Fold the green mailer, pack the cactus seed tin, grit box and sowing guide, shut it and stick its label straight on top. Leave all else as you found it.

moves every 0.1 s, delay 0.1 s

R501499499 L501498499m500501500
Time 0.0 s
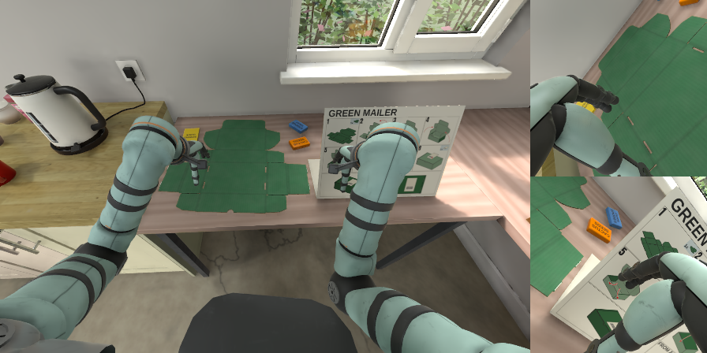C551 R551597331500600500507500600081t513490603i518589604m503590605e546610265 L457597338500600500492500400081t513510603i518411604m503410605e414603278 E504546

R498500501501500500500t500505501i500495501m500495500 L498500501501500500500t500495501i500505501m500505500
R493502505503499500500e520504500 L495503505
R487504509504498500500i500495501m500495500e535505501 L490507511502501500500i500505501m500505500
R482506514506497500500t500506500i500495500m500495500e543503503 L486510515504501500500t500494500i500505500m500505500
R478508516507496501500i500495500m500495500e546499505 L484512517504501500500t500494500i500505500m500505500
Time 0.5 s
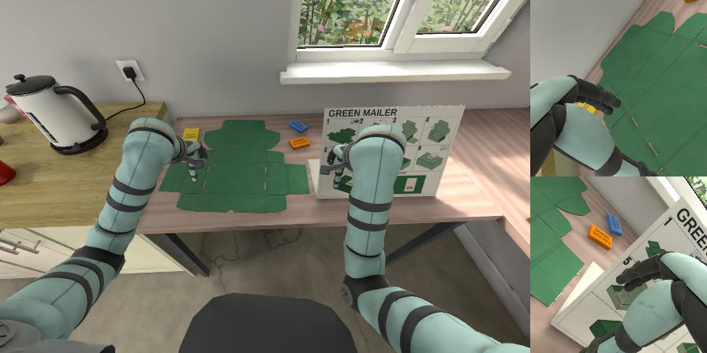C551 R547598335501600504505496600076t513495604i518583606m503584605e553612265 L454600342500600502491502400077t513505604i518417605m503416605e413604276 E504546

R477509516507496501500t500505500i500496500m500495500e544494508 L483513518504501500500t500495500i500504500m500505500
R478509517507496501500t500505500i500496500m500495500e538490510 L483512518504500499500t500495500i500504500m500505500
R478509517507496501500t500506500i500496500m500495500e525490509 L484512518505500499500t500494500i500504500m500505500
R479509517507496501500t500506500i500496500m500495500e513492508 L484513518505501500500t500494500i500504500m500505500
R480509518506496501500t500505500i500496500m500495500 L483512518504501500500t500495500i500504500m500505500
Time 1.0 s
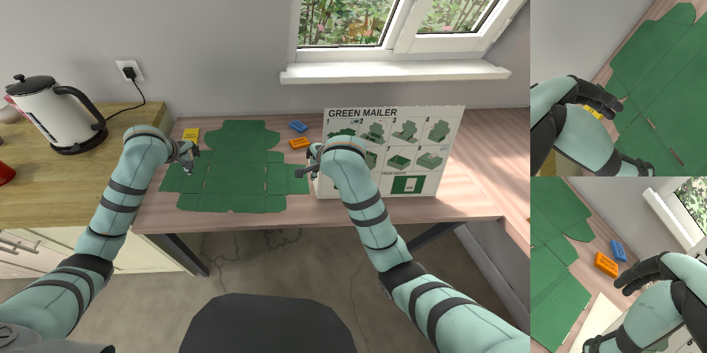C551 R534604345500599517499483599060t513504604i518576605m504576605e573609269 L444608353501600510490510401060t513496604i518424605m504424605e409604271 E504546

R481511519506497501500t500505500i500496500m500495500 L483512518504501499500t500495500i500504500m500505500
R484513521506497501500t500505500i500496500m500495500 L483512518505501499500t500495500i500504500m500505500
R488514522505497501500t500505500i500496500m500495500 L483513518505500500500t500495500i500504500m500505500
R492515522504498501500t500504500i500496500m500495500 L484512518504500500500t500496500i500504500m500505500
R495516522t500504500i500495500m500495500 L485512518504501500500t500496500i500505500m500505500
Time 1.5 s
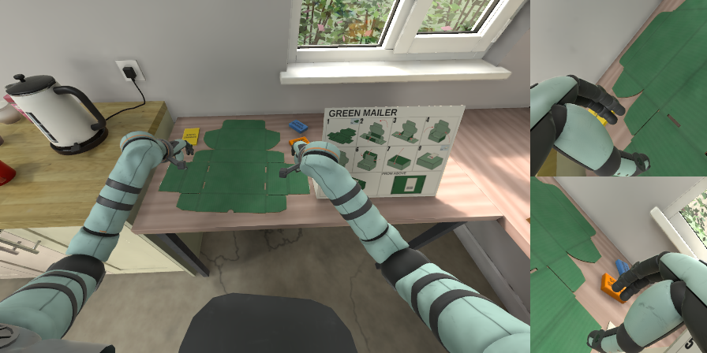C551 R526612357498597526494474596046t513511604i518570605m504569605e574605273 L435616364502599517489517402046t513489604i518430605m504432605e406603269 E504546

R497517523502499500500t500504500i500495500m500495500 L485512518504501500500t500496500i500505500m500505500
R500518523t500504500i500495500m500495500 L484512518504501500500t500496500i500505500m500505500
R502517523t500504500i500494500m500495500 L484513518504500500500t500496500i500505500m500505500
R502517523t500504500i500495500m500495500 L486513518504500500500t500496500i500505500m500505500
R502518522t500504500i500494500m500495500 L487514518504501500500t500496500i500506500m500505500
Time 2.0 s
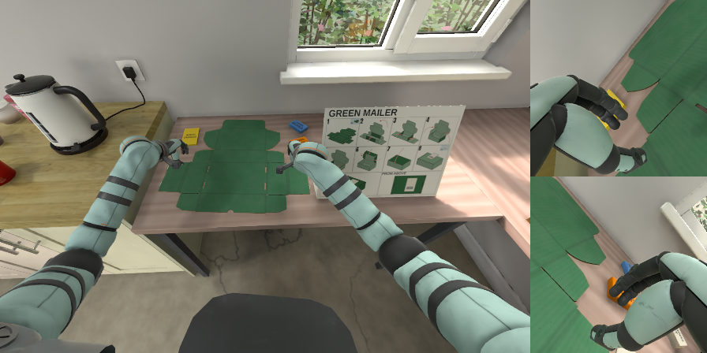C551 R525622370499596527493473596032t513516604i518562606m504561605e573601278 L426624374503597523488524404033t513483604i517438605m504439605e405602271 E504546

R502519521t500504500i500494500m500495500 L490515519503501500500t500496500i500506500m500505500
R501519521t500504500i500494500m500495500 L494516519502500500500t500496500i500506500m500505500
R501517518t500504500i500494500m500495500e493485514 L497515516502500500500t500496500i500506500m500505500
R501512513t500504500i500494500m500495500e496486513 L500512512t500496500i500506500m500505500
R502506507t500504500i500494500m500495500 L501506506t500496500i500506500m500505500
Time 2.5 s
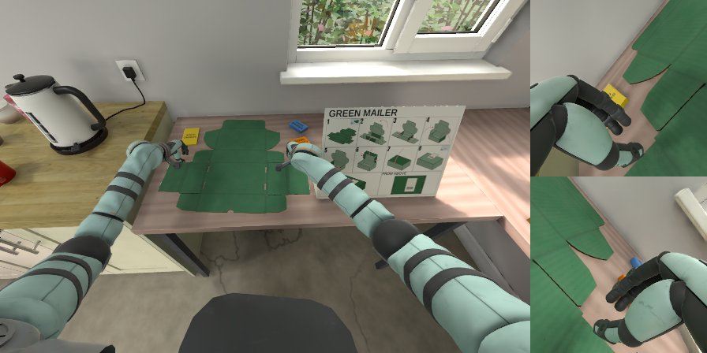C551 R525633381499596527493473596019t513522605i518553606m504553605e569595284 L421633385504596527487527405019t513478605i517447606m504447605e408599277 E504546

R501501502t500504500i500494500m500495500 L501501501t500496500i500506500m500505500
Rt500505500i500494500m500495500 Lt500495500i500506500m500505500
Rt500505500i500493500m500495500 Lt499495500i500507500m500505500
Rt500505500m500495500 Lt499495500m500505500
R501499499t500505500m500495500 Lt500495500m500505500
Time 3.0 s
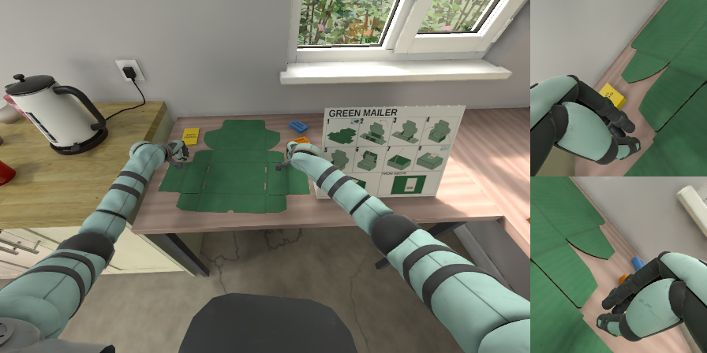C551 R525634383498596528493472596004t513528605i518544606m504546606e569593286 L421634386504596528487528405004t513471605i518456606m504454606e409599279 E504546

Rt500505500 L501497499t500495500
R502498498t500505500 L502496498t500494500
Rt500505499 Lt500497499i500502499m500501499
Rt500506498i500498499m500498499 Lt501489496i499508497m500504498
Rt500504498m500499499 Lt502485494i499511496m500505497
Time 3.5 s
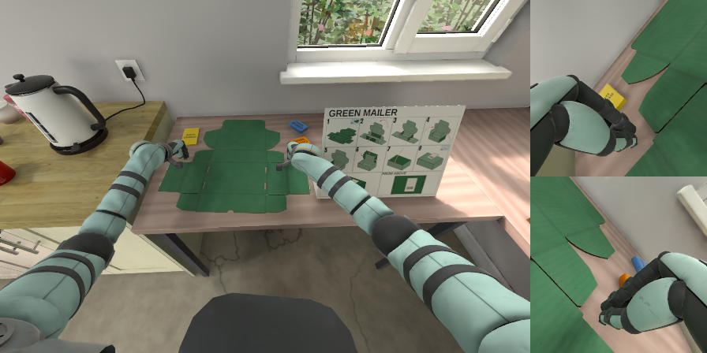C551 R525634383498596528493472596000t513533605i518541605m504542606e569594286 L422634386504596528487528405000t512466605i518458605m504459605e409599279 E504546

Rt500504498m500499499 Lt501493498i500505498m500502499
Lt501497499i500503499m500499500
R501501500t501505499 L501501501t501498499i500501499
R501505502 L501505502
R500507503 L501507503m500501500
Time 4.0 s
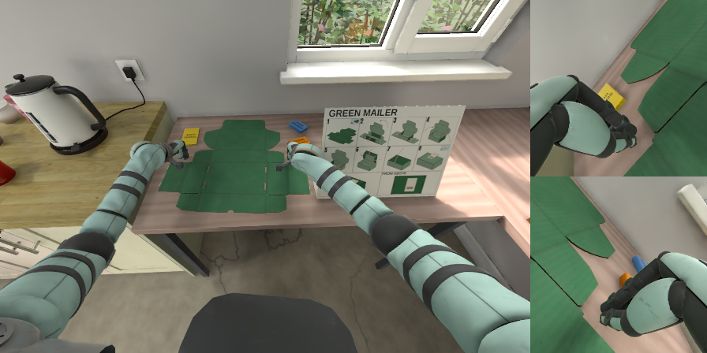C551 R526635383498596528493472596000t512532605i518539605m504541605e569593286 L422635387504596528487528405000t512466604i518459605m504459605e409599279 E504546

R500508504 L501507503
R500508504 L501507503
R501506503 L500507503
R501504501t501504498 L500503501
Rt502513494i500495497m500497498 L501503500t501488495i500505497m500503498
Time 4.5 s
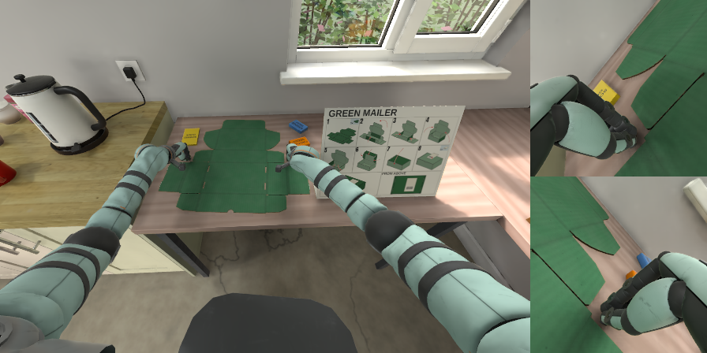C551 R525639386498596528493472596000t512533605i518540605m504541605e565592288 L421639389504596528487528405000t512466604i518460605m503459605e411598282 E504546

Rt503522489i499488493m500493496 Lt502484493i499509496m500505497
Rt504527485i498484491m501492495 Lt503478489i499512493m501507496
R501501500t504521489i499487493m501494497 Lt504478488i498512493m501507496
R501499496t503511495i500492496m502497499 L500500496t503487493i500507496m500504497
R501498491t504517491i500488494m502495498 L500498491t504481490i501513493m500507496
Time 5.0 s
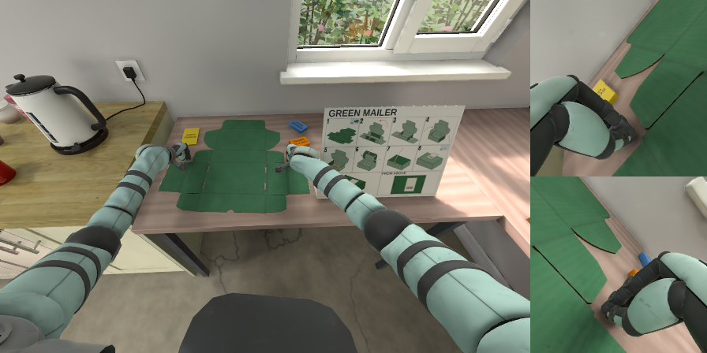C551 R525640386498596528493472596000t510538602i517540604m502539604e564592288 L422640389504596528487528405000t510461602i516461604m503459605e412598282 E504546

R500499488t505521488i499484491m501492496 L500498487500499500500t505479488i498514492m501509495
R501499485500499500500t504521488 L501498483t504482490i497510494m502508496
R502499479t505522488i499483491 L502498477500499500500t504484491i498513493m501510495
R502499474500499501500 L502498471500499500500t503486493i499512494m499510496
R502499472 L502498468500499500500t502488495i499511495m499508497
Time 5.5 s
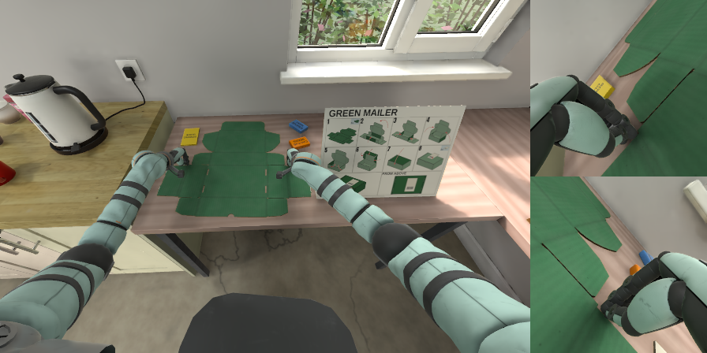C551 R525640378498596528492472596000t512539602i517540604m507541605e570597283 L422640380503596528488528405000t512457600i518463603m505459605e409602274 E504546

R503500472500498500500i498483491 L502499467500499500500t502493497i499508496m499506497
R502500473e514510484 L502499468500498500500t501500500i500503499m500504498
R502499473499499500500t504522489i497481490m498490495 L501499468t501506502i502499501m500502500
R502499473499499500500t504519491i497484491m498491495 L502499468500499500500
R502500473500498500500t504515493i498487493m499492496 L502499469499499500500t500505501i502498501m500500499
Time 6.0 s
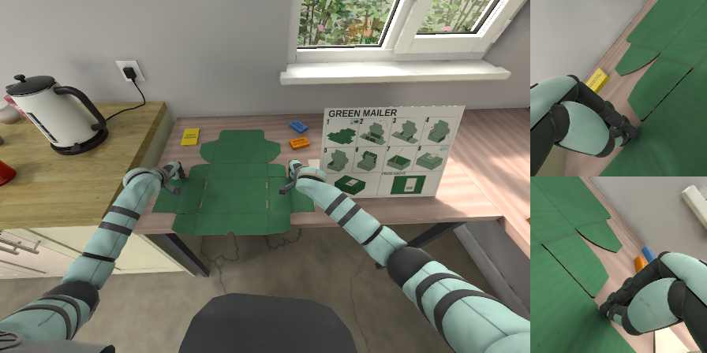C551 R526640364497596527489472596000t511539602i518537604m504540605e577605273 L422640363502596528491528405000t511459601i518461604m503460606e405609258 E504546

R501500473t504510496i498492496m501495497 L502500469499499500500t499505500
R501499473500499500500t503507498i499494497m502496498 L501500468500498500500
R502499473499498500500t503502500i499497499m501497499 L501499468i501498501
R501500473t502502500 L502499469500499500500
R501500478500499500500t501499500i498498499m500498499 L502500474t498505501i501498501
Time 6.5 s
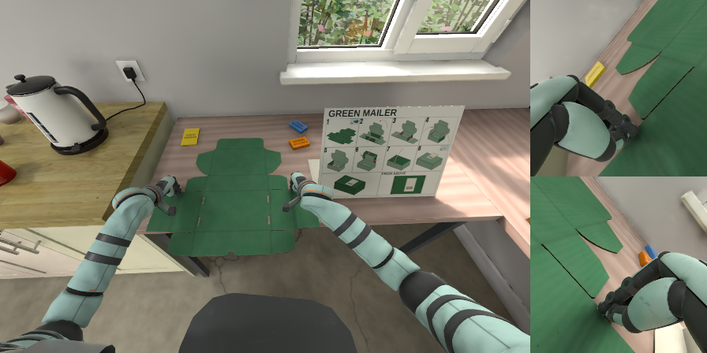C551 R527640350496596527486472595000t511538603i519538604m504541606e582610262 L423640346501596528493528404000t512459600i520461605m503460604e404612242 E504546

R501500484i499501500m500500499e507503491 L501500481i501498501
R501500491t502501500i499500500m500499499 L501499490
Rt503505499i499496499m500497498 L501499497499499500500i501497501
Rt503506498i499494498
Rt503507497i499493497 L500499500500500500500t497505501i501499500m501501500
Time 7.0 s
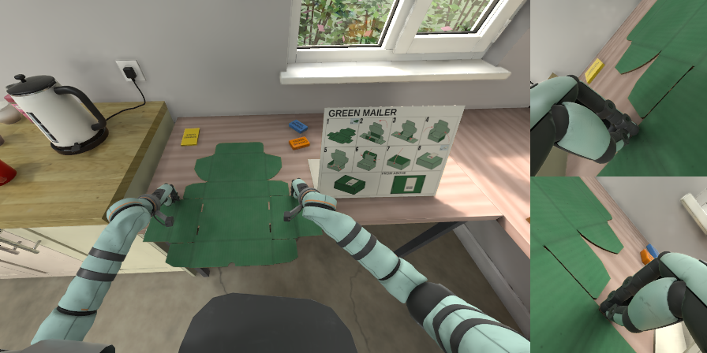C551 R527640344496596528486472595000t511539603i518540605m503542606e585612258 L423640339501596527495527404000t512460599i520460605m503460604e404613234 E504546

Rt503503499i499496498
Rt503504498i499496498
Rt503503499i499498499
Rt502498501i500502501m500499500 Li502498501
Ri501502501 Lt496504501i502497501
Rt502501499i501500500m500498499 Lm500500501
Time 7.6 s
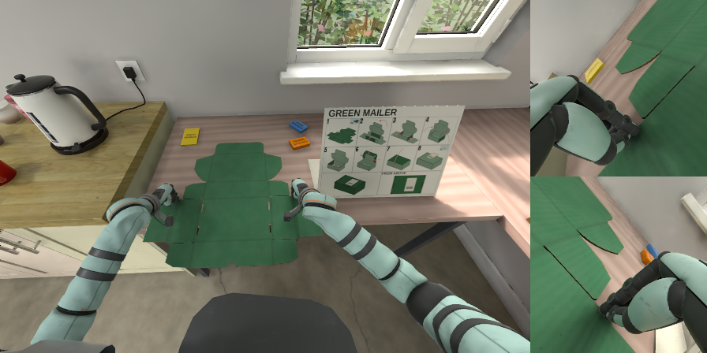C551 R527640344496596527486472595000t510538603i518539605m503542606e585612258 L423639339502596527494528404000t512461599i521461605m504461604e404613234 E504546

R501494500500497499500t503509496i499493497m501496497 L501492500500500497500
R500486501500493498500t503511495i498491496m501495497 L501483500499501493500
R492483499500488497500t504516493i497489494m501493496 L505481491498501488500i501496501m500498500
R481486496499484496500t504516493i497490495 L512484478497501484500
R473491492499482496500t504516492i497490495m501492496 L517490468496502482500e497497475
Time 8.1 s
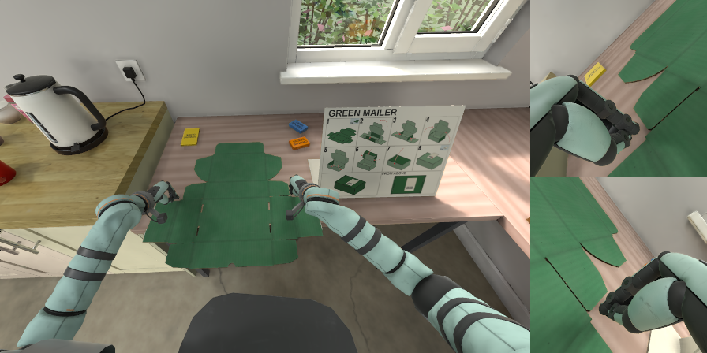C551 R524635343496596527472473592000t511541602i518537603m504542605e587609260 L425634336515596525497526403000t512462599i521460605m504461604e401611233 E504546

R468495490500482496500t504517491i498489494m501492495 L520496462496502482500
R465497490500482496500t504512494i498492496m500493496 L522500460497502482500
R465498490499482496500t503510495i499494497m498494497 L523501460497502482500
R465498490499482496500t501503498i500498499m498496498 L523500460496502481500
R465498490499482496500t500495501i500504501m499499500 L523500460496502481500
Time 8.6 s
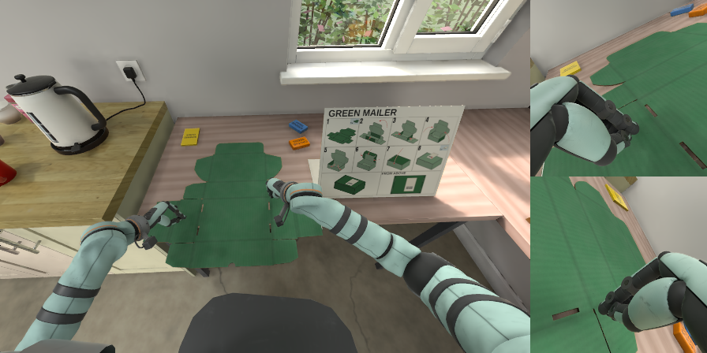C551 R506634339496597524440478577000t512541602i519537604m503542605e585605270 L437632316547587518502520402000t512462599i521460605m504461604e401609216 E504546

R465498489499482496500t500496501i500503501 L523501460496502482500
R465497489499482496500 L523501460496502482500e506488466
R466497489499482496500 L523501460496502481500e507487467
R466498489499483496500 L523501460496502481500e505485469
R468505491500484496500t500497500 L523501460496502482500e506484471
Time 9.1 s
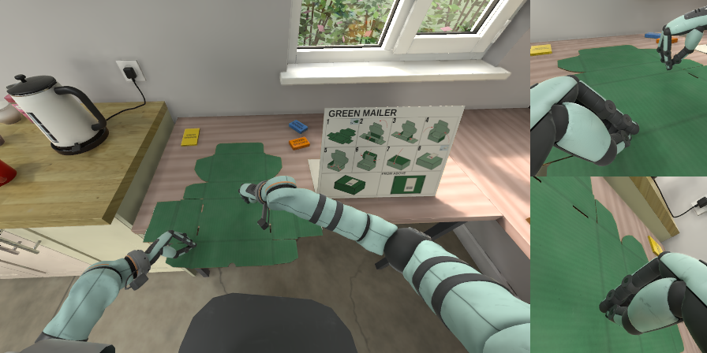C551 R486633333496598521416486553000t511539602i519539604m502542606e575598281 L451633294574566511504511401000t512462599i521460605m504461604e404603197 E504546

R472512492500485497500 L523502461497502482500e510486473
R483515494499491498500i501501500 L522508464497502482500e516492477
R495514497i501501501 L521516469496502482500e522500483
R500508499i501502501 L518530480497502484500e527512496
R502506499 L514543494498501486500
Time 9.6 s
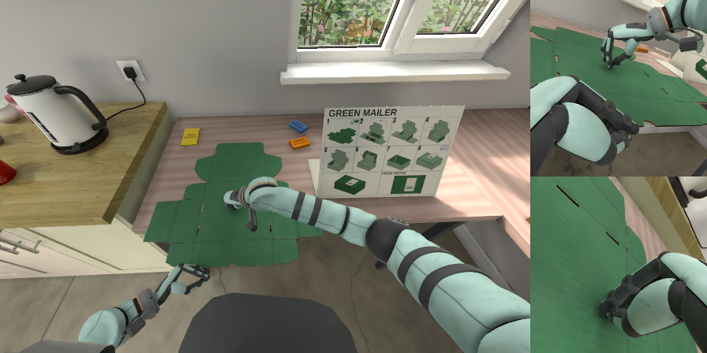C551 R476639331497598520408490538000t510538601i519538604m503542606e566595286 L463638275592538505504503400000t512462599i521460605m504461604e412597183 E504546

R502506499500500500500t500498501 L511539513498501489500
L508527529498501493500
Ri502504502 L505513533499500497500
Rt499498500 L502501529
L501497517
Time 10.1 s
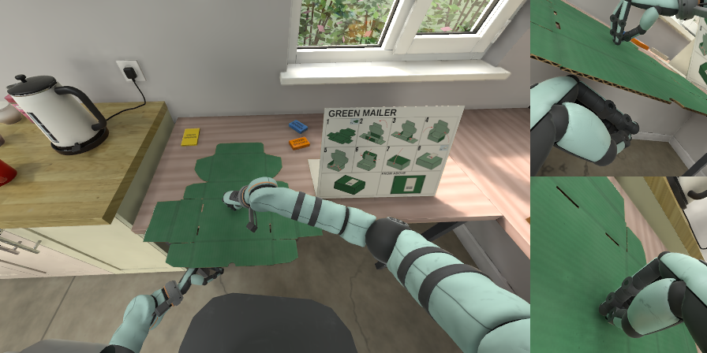C551 R475639331496598520408489537000t510538602i519536603m503542606e566595286 L467653286597524503503500400000t512462599i521459605m504461604e420610196 E504546

hold
hold
L500498499500500500500
Rt499498500i503506502
L501496499
L501490495500500502500
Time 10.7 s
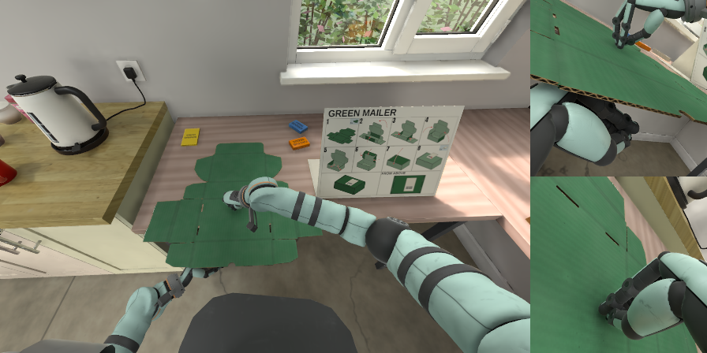C551 R475639331496598520408489537000t510537601i519536604m503542606e566595286 L467653289597524503503500400000t512462599i521459605m504461604e419612200 E504546

L501482491500500505500i501498501
L501472488500500508500
L500465490500500510500
L498462499500500510500i499500500
L496463509500500510500i498501500e471486505
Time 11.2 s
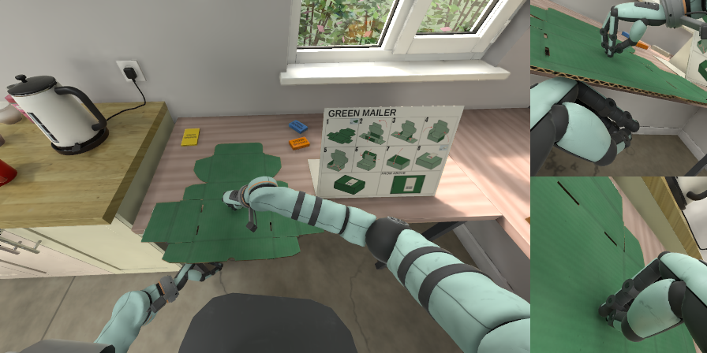C551 R475638331496598520408489537000t509536601i518535603m503542606e566595286 L467643285594535503503500400000t512462599i522457606m504461604e411605194 E504546

L495466518501500510500i498502499e479495513
L495471525501500510500e487503520
L494478530500500509500e492509527
L493486533500500508500
L493494535500500506500
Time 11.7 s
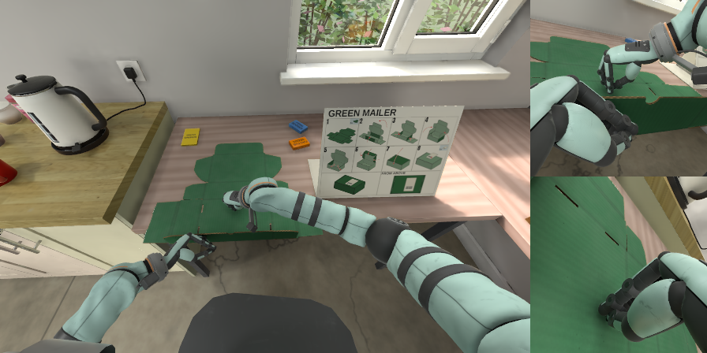C551 R475639331496598520408489537000t509536601i519536603m503542606e566595286 L465627294587550503503500400000t512463600i520460605m504461604e401603202 E504546

L494500533500500505500t496502500
L496504526499500504500
L495503513499500503500
L488499492
L481496476e489482473
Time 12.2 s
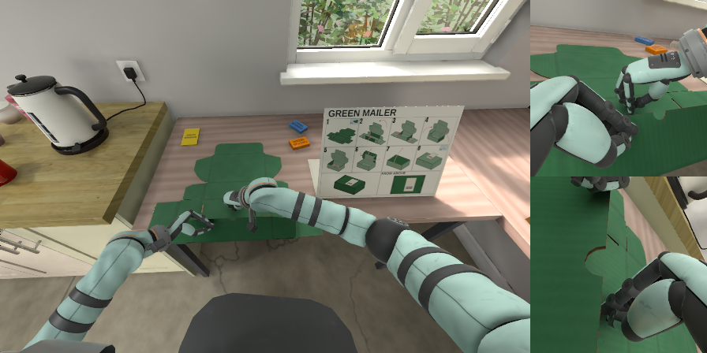C551 R475639331496598520408489537000t509536601i519536603m503542606e566595286 L461627308582557503503500400000t512464600i520460605m504462604e398607216 E504546

L478497470e489478467
L476501473
L475509479
L473515483
Rm501499499 L472517484t497502500
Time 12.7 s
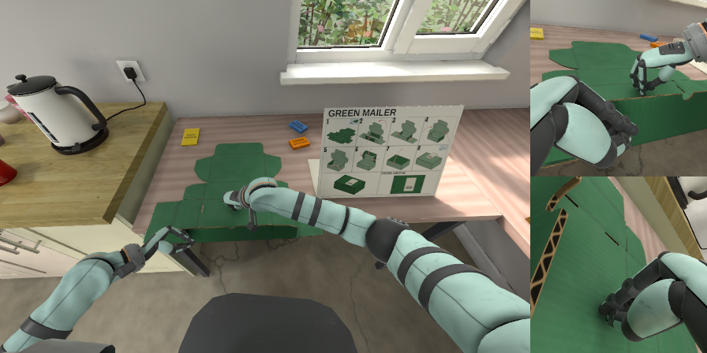C551 R475639331496598520408489537000t509536601i519536603m503542606e566595286 L449628296582558503503500400000t512464599i520460605m504461604e392596202 E504546

Ri502506502 L473514490
L477507504
L484499518499501500500
L493492529498504501500
L503489532497507502500t498501500
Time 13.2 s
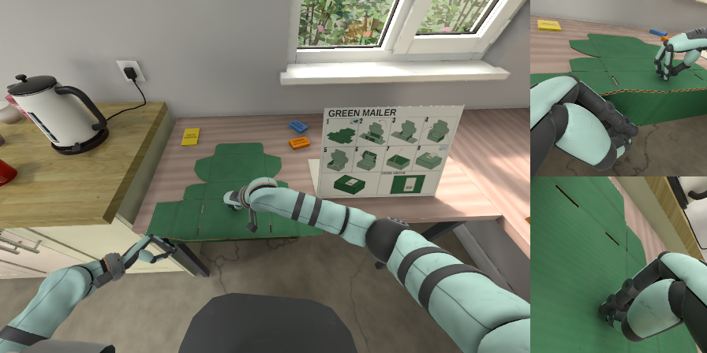C551 R475639331496598520408489537000t509536601i519536603m503542605e566595286 L436634295582557502503500400000t510465599i519461604m504460605e389592201 E504546

R503505500 L510489529498512503500e484500545
Rm500499500 L513491523499516504500e488500545
L514493517499517505500i500499500e490498542
L516494512500517506500t498500501
L517495509501516507500
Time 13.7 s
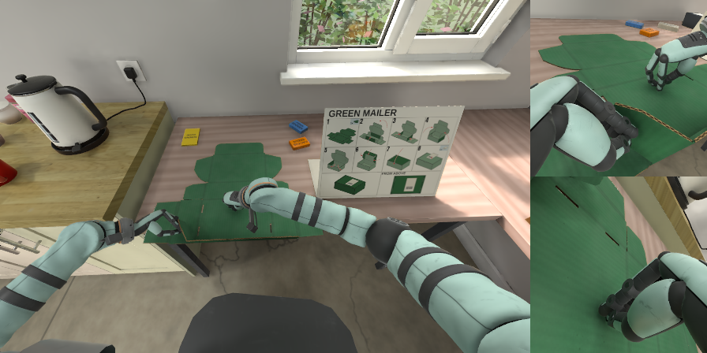C551 R476639331496598520408489537000t509536601i519535603m503542605e566595286 L440630308576562481479496402000t509466599i519463604m504459605e381592224 E504546

L518496506501516507500
L518497504502517507500t499499500
L518499502503517506500
L518500499503516506500i500497502
L518501497503516506500
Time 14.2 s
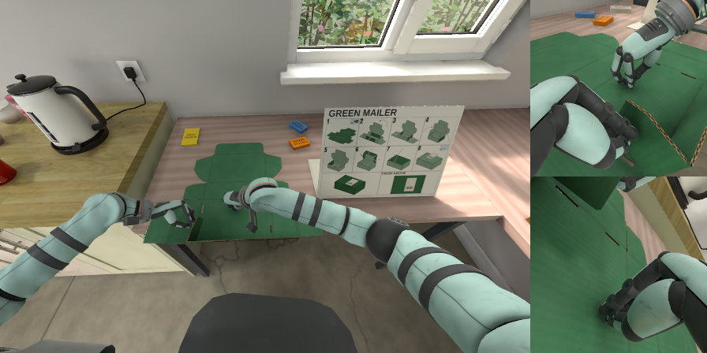C551 R476639331496598520408489537000t509536601i519535603m503542605e566595286 L449629311559571461450494414000t508466600i518464603m503459605e380590242 E504546

L518502495504516506500
L518504493505516506500
L517505490506516506500i500499500
L515505488506515505500
L512505489504512504500i500500501
